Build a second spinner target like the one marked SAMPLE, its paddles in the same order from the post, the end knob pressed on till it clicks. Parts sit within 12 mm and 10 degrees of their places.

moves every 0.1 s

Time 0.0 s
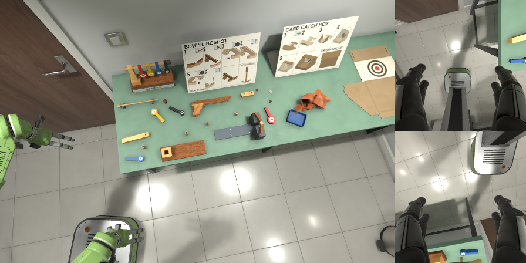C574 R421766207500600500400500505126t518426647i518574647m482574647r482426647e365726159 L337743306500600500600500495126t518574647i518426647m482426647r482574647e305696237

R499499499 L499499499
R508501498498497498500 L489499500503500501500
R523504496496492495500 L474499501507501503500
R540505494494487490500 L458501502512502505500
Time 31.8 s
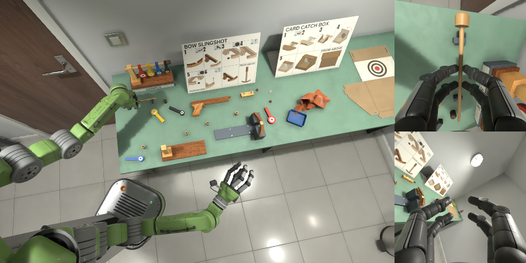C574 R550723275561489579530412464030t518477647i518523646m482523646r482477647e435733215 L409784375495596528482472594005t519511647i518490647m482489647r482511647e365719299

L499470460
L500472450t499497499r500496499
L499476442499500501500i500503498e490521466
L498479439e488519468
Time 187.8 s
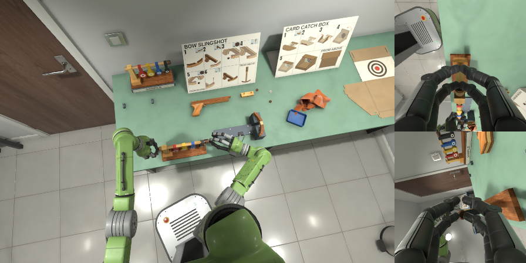C574 R522766319407505537498598482001t518494647i518511647m482512646r482491647e534731242 L446763302525597504483500598000t519506646i518493646m482492646r482505646e433712223

Ri500495500m500495500r500506499
R499499498i500494499m500495500
R496499498t500501499i500495499m500495500
R494499498m500495500r500501500 L500499498
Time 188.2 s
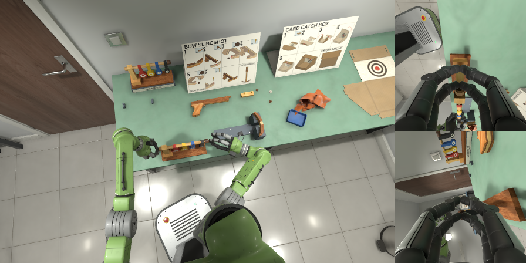C574 R521766319407505537498598482000t518494648i518508647m482509647r482495647e534731241 L446763302525597504483500598000t519506646i518493646m482492646r482505646e433712223

R494499498t500505498i500495498m500496498r500504498 L501499498r500496499
R495500498t500506497i500494497m500496497r500506497 L502499499
R496499498 L502500499
R496499498t500505498 L503500499
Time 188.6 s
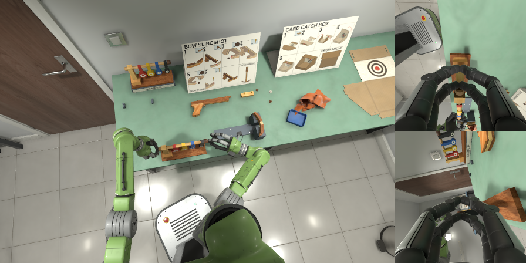C574 R520766319407505537498598482000t518496647i518508647m482508646r482495646e533731241 L447763302525597504482500598000t519506646i518493646m482491646r482504646e433712223

R495500497 L504500499
R494500497t500504498m500496499 L505500500
R493500497i500495498 L506500500
R492500498t500503498r500504499
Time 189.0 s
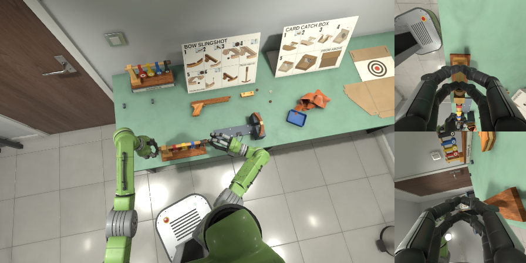C574 R519765318407505537498598482000t518495647i518508647m482508645r482495645e533731240 L447763302524597504482500598000t519506646i518493646m482491646r482504646e433712223

L507500499
R494501498m500497499 L506500499
R497501498 L504499499
R500501498 L501499499
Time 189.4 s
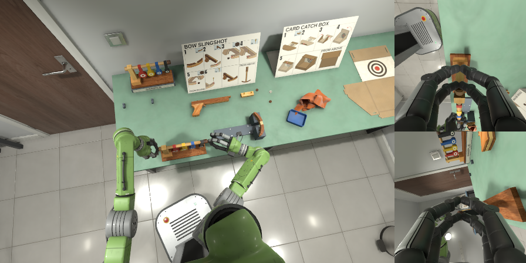C574 R519766318407505537498598482000t518495647i518508647m482508645r482495645e533731241 L447763302525597504482500598000t519506646i518493646m482491646r482504646e433712223

R503500499 L499500498
R505500500 L497500498
Rt500503498 Lr500497498
R502499499i500496498
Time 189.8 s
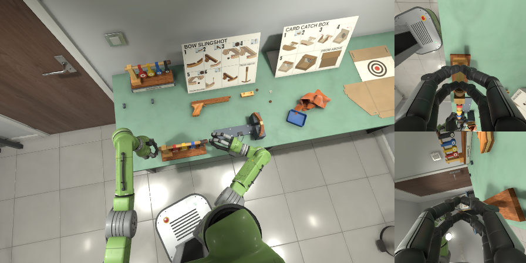C574 R521766319407505537498598482000t518495646i518507647m482508646r482496646e534731241 L446763302525597504483500598000t519506646i518493646m482491646r482504646e433712223

hold
L499499498
Rt500502499m500497499r500503499
Rt500496500i500502499m500502500r500497500
Rt500487501i500512501m500510501r500487501
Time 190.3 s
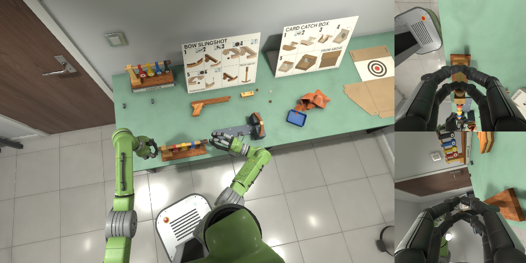C574 R521766319407505537498598482000t518494646i518507646m482509646r482495646e534731241 L446763302525597504483500598000t519506646i518493646m482491646r482505646e433712223

Rt500482500i500517501m500515501r500481501
hold
Ri500508500
Rt500498500r500497500
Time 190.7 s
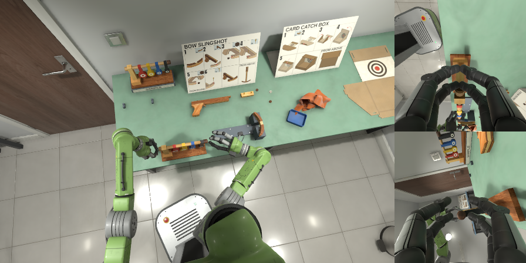C574 R521766319407505537498598482032t518476646i518524647m482523647r482477647e534731241 L446763302525597504483500598000t519506646i518493646m482491646r482505646e433712223

hold
R498499498
R494500498t500501500i500499500
R489500497m500499500
R487499496
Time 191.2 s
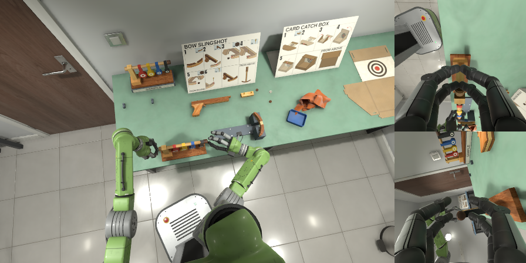C574 R519766318407505537498598482031t518477646i518524647m482524647r482477647e533731240 L446763302525597504483500598000t519506646i518493646m482491646r482505646e433712223

R488499496
R492499497
Lm500504499
hold
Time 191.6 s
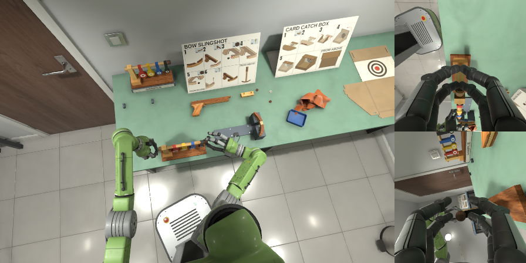C574 R516766318407505537498598482031t518477646i518523647m482523647r482477647e530731239 L446763302525597504483500598000t519506646i518493646m482492646r482505646e433712223

hold
Rt500503500i500496500m500496500r500504500
Rt500504500i500494500m500495500r500506500
Rt500504501m500495500r500506500
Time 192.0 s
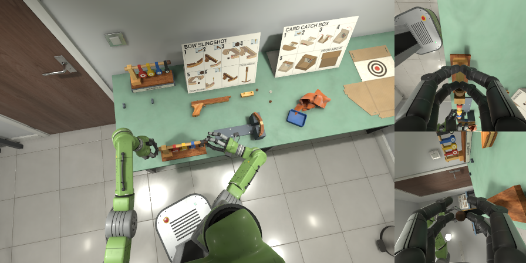C574 R516766318407505537498598482024t518480646i518519647m482519647r482481647e531731239 L446763302525597504483500598000t519506646i518493646m482492646r482505646e433712223

Rt500504501i500494500m500495500r500506500
Rt500505500i500494500m500494500r500506500
Rt500506500i500494500m500499500r500501500
Rt500506499i500494499m500500499r500501499
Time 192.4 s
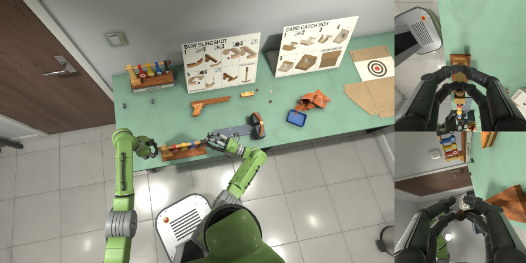C574 R516766318407505537498598482011t518486647i518513647m482518648r482482648e531731239 L446763302525597504483500598000t519506646i518493646m482492646r482505646e433712223

Rt500506500i500494500
Rt500505500i500495500
Rt500505500i500495500
Rt500505500i500495500
